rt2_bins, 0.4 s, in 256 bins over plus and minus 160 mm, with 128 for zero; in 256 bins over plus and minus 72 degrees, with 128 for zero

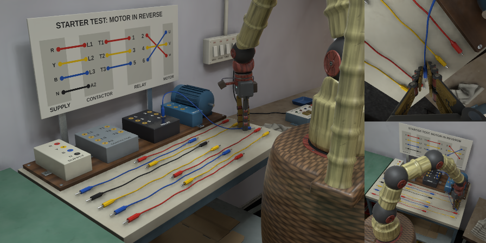R 516 -337 20, -4 -5 -100, 73 -68 0, 11. Base. Camera -239 847 561, 63 -69 -35, -74 -67 -1

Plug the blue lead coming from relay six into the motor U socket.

0 128 128 144 129 128 128 255 128 128 128
